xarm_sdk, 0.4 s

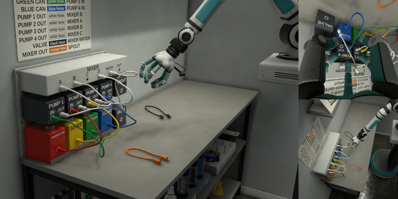R 612 332 273, 53 31 -79, 24 84 49, 56, tips 0 -36 147, 34 -11 147, 21 29 147, -21 29 147, -34 -11 147. Base. Camera -110 1666 641, 45 -84 -29, -88 -48 3
arm.set_servo_cartesian([611.8, 331.8, 273.3, 147.9, 21.8, 151.2])
arm.set_gripper_position(300)
arm.move_thumb(0.0, -36.2, 146.8)
arm.move_index(34.0, -10.7, 146.6)
arm.move_middle(20.8, 28.8, 147.0)
arm.move_ring(-21.3, 29.0, 147.1)
arm.move_little(-34.3, -11.4, 146.6)
base.move(0.0, 0.0, 0.0)

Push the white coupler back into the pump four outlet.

arm.set_servo_cartesian([615.9, 335.9, 260.6, 145.7, 23.5, 149.1])
arm.set_gripper_position(298)
arm.move_index(34.1, -10.7, 146.5)
arm.move_middle(20.2, 28.2, 146.9)
arm.move_ring(-21.3, 29.1, 147.0)
arm.move_little(-34.2, -11.4, 146.5)
